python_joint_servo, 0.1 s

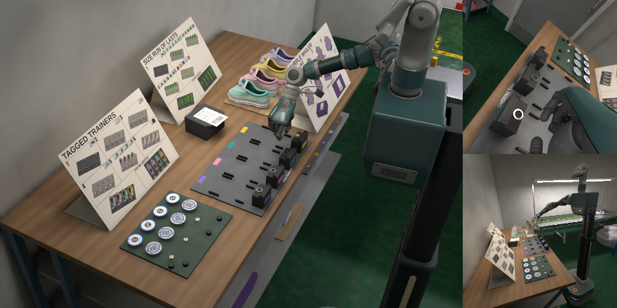R joints 27 74 -54 87 117 -57 -89, 413 -358 925, 0 -1 -100, 20 98 -1, 13, tips 17 27 107, 17 67 108, 6 43 74, -9 40 66, -22 39 60. Torso joints 855. Base. Camera 84 1123 2115, 26 -72 -65, -94 -34 0
arm.servo_j([0.478, 1.299, -0.938, 1.511, 2.046, -0.992, -1.562])
arm.gripper.move(0.013)
arm.move_thumb(0.017, 0.027, 0.107)
arm.move_index(0.017, 0.067, 0.108)
arm.move_middle(0.006, 0.043, 0.074)
arm.move_ring(-0.009, 0.040, 0.066)
arm.move_little(-0.022, 0.039, 0.060)
torso.move(0.855)
base.move(0.000, 0.000, 0.000)

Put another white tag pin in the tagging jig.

arm.servo_j([0.572, 1.232, -1.014, 1.581, 1.941, -0.925, -1.382])
arm.move_thumb(0.018, 0.027, 0.107)
arm.move_middle(0.006, 0.043, 0.073)
arm.move_ring(-0.009, 0.040, 0.065)
arm.move_little(-0.021, 0.039, 0.060)
